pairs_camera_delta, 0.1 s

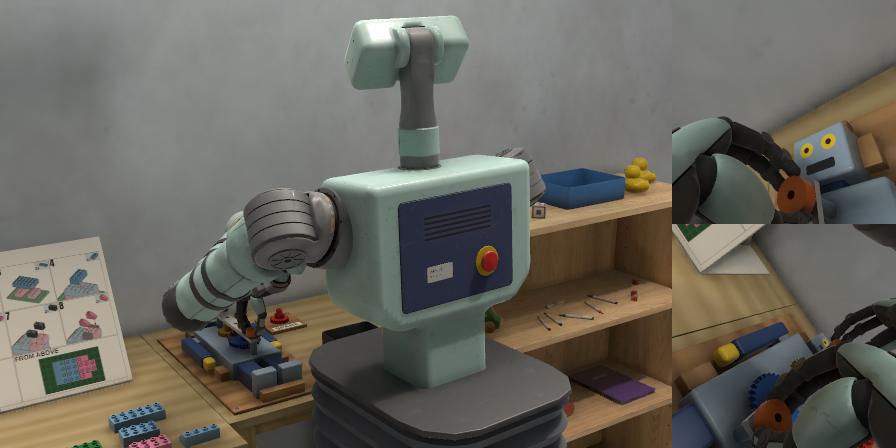R -164 209 1711, 1 97 26, -72 -17 67, 20, tips 14 24 104, 20 56 105, 5 57 104. L -250 171 1851, 1 96 27, 84 13 -52, 25, tips 10 -21 104, 20 -59 105, 5 -58 105. Base. Camera 754, -2 -96 -27

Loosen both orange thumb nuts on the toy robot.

R: position x=+0 y=+0 z=+1 rotation rx=-0.2 ry=-18.9 rz=-5.4 grip=-15 thumb thumb_x=+1 thumb_y=+17 thumb_z=-5 index index_x=-1 index_y=-8 index_z=-2 middle middle_x=-1 middle_y=-8 middle_z=-2 | L: position x=+0 y=+1 z=+0 rotation rx=+0.3 ry=+18.4 rz=+5.0 grip=+5 thumb thumb_x=+1 thumb_y=+3 thumb_z=+0 index index_x=+0 index_y=-2 index_z=+0 middle middle_x=+0 middle_y=-2 middle_z=+0 | base forward=+0 left=+0 turn_left=+0.0
